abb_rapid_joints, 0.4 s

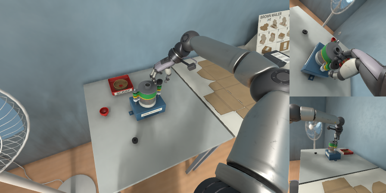R joints 127 58 47 75 -36 -69 -68, 528 -276 171, -1 -1 -100, 35 93 -2, 33, tips 12 16 105, 20 62 105, 5 62 106, -8 34 55. Torso joints 629. Base. Head -22 48. Camera 124 -33 580, 62 -25 -74, -38 -92 0
MoveAbsJ [127.1,58.1,46.6,75.2,-36.0,-68.9,-68.0], vmax, fine, tool0;
g_MoveTo 33.1;
Set_thumb [12.5,16.1,104.6];
Set_index [20.4,61.8,105.4];
Set_middle [5.3,61.8,105.6];
Set_ring [-8.2,33.9,55.1];
Set_torso [628.6];
Set_base [0.0,0.0,0.0];
Set_head [-22.4,47.7];

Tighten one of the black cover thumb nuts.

MoveAbsJ [112.4,41.2,53.4,46.4,-29.0,-101.5,-111.2], vmax, fine, tool0;
Set_thumb [12.8,15.7,104.5];
Set_index [20.3,61.9,105.4];
Set_middle [4.9,61.4,105.1];
Set_ring [-8.2,34.0,55.0];
Set_base [-0.1,0.0,0.0];
Set_head [-22.2,47.7];
